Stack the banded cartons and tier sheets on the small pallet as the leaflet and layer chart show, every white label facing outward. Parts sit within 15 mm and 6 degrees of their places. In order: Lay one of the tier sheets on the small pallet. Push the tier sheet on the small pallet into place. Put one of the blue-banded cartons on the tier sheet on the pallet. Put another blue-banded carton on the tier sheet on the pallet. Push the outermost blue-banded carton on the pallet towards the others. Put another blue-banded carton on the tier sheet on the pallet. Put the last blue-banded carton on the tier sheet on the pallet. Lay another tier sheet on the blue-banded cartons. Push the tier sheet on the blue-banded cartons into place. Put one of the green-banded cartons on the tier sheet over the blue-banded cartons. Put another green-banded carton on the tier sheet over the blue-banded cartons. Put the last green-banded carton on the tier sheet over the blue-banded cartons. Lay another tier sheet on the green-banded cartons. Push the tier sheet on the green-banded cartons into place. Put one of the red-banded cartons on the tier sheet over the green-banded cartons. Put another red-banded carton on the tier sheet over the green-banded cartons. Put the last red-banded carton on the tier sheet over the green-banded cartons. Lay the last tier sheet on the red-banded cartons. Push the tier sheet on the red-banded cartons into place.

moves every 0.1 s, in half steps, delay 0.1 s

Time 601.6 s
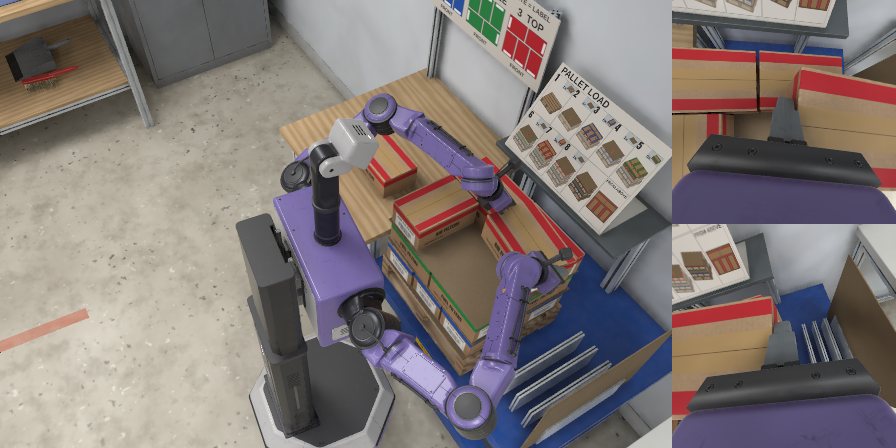C554 R636835451571562535542504409000e564816356 L615836503559579517534495406000e528800558

R480496500502510499500 L505496485499512498500
R468496492502520499500 L509496485499522498500
R454496484500528500500 L512496482500530500500
R440498480500538500500 L515496479500540500500
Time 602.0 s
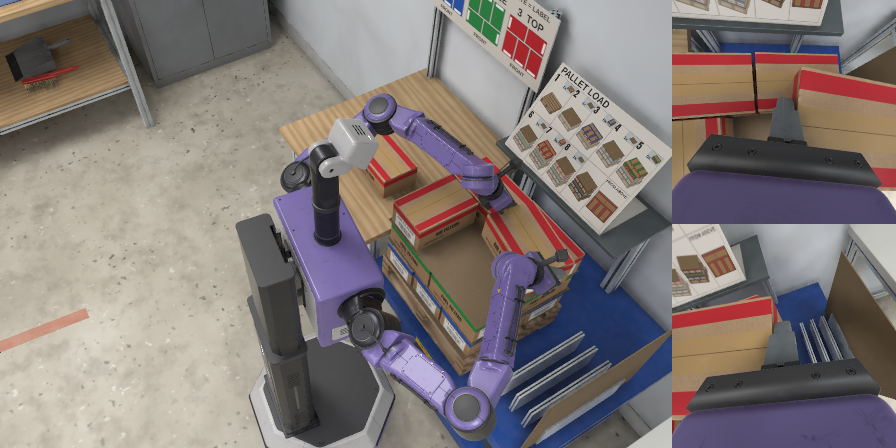C554 R633835448574561529533505406000e563816355 L616836503561579512525495403000e528801559

R431498479500544500500 L518496475498546501500
R424496480499548498500 L519498473497550499500
R421496483499550498500 L519496468497552499500
R420496486499552498500 L518498464499552498500
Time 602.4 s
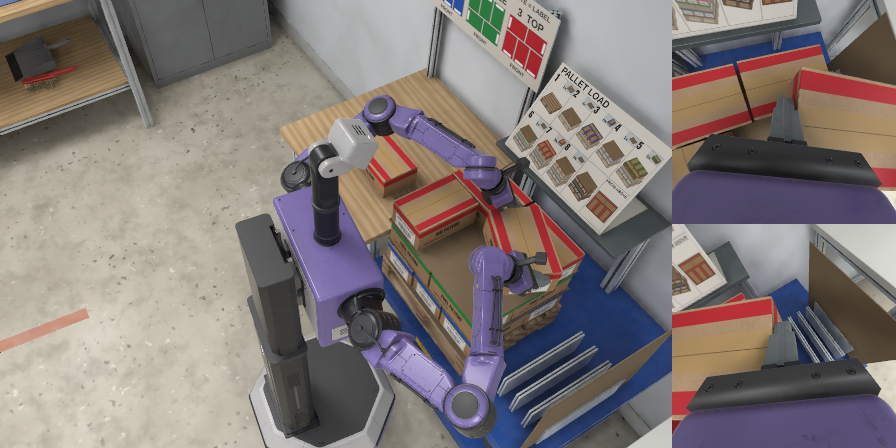C554 R623835444578561512511505401000e563813356 L619836501561579498502495400000e528805562

R419496488500552500500 L516496461499552498500
R421496492500552500500 L514496455498552501500
R422496494500552500500 L510496452498554501500
R424496499499552498500 L509496449498554501500
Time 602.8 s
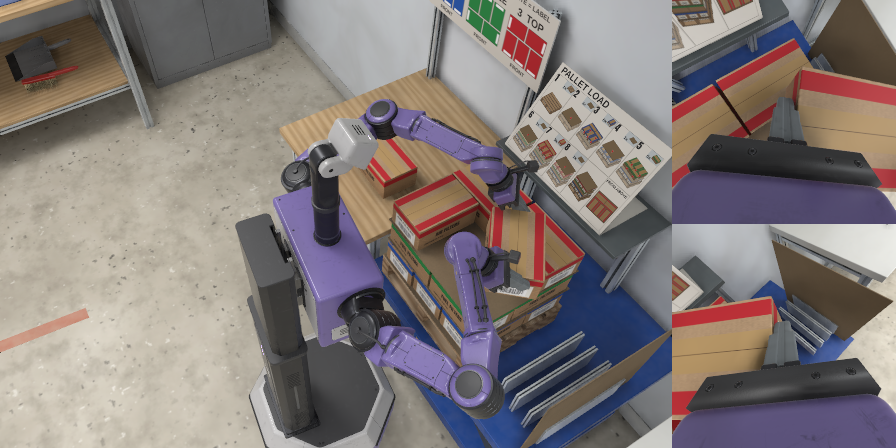C554 R610835441578562488482504402000e566804362 L622836497558579480474495404000e529809563

R425496501499552498500 L506498446497554499500
R425496507499552498500 L502498443497552499500
R426494509499552498500 L500498442498552501500
R427494513499552498500e489424598 L498496438500552500500
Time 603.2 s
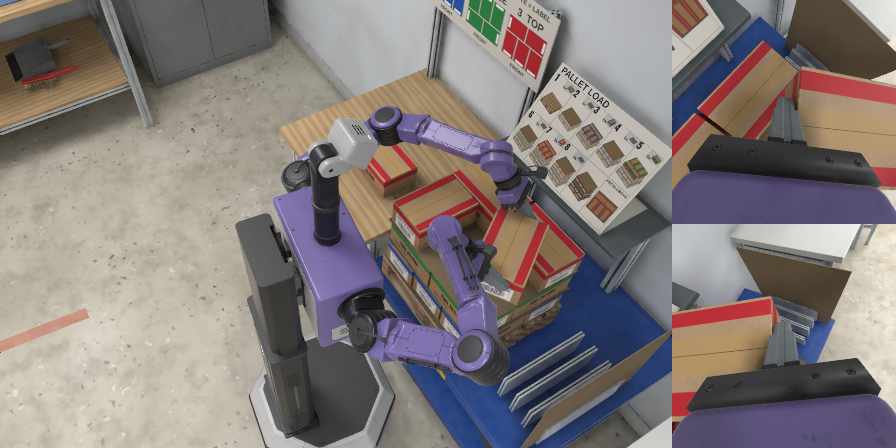C554 R595835441570562463451504413000e567788378 L625836489549579462444495417000e533813559

R431494516501552497500e479428595 L495496437498554501500
R434496519501550497500e472434594 L492498434498552501500
R439498521501550497500e472444590 L488498436498552501500
R448502520501544497500e477458579 L487502438500546500500
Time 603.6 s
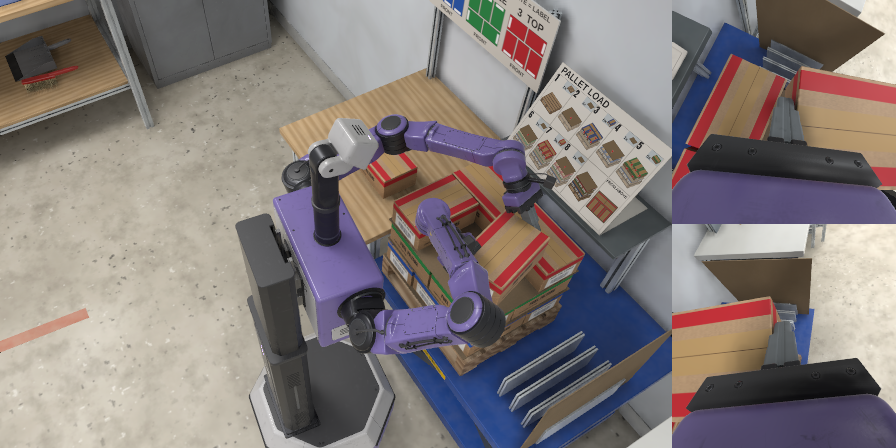C554 R584835443556562445428504430000e564777393 L626836481536579450422495437000e537815551

R459506517501538497500e482470566 L486506445500540500500
R475508513501526497500e489482546 L486510456499528503500
R489508509501516497500e493490529 L488508466499518503500
L488504477
